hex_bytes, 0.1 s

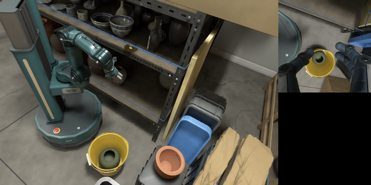R -65 689 729, 24 92 31, 96 -18 -22, 37, tips 0 -26 122, 10 25 123, -10 25 123. Camera 1424, 8 73 68, 99 -11 0

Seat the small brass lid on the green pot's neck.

8F681475180582187AA6A800800800800800800800800800
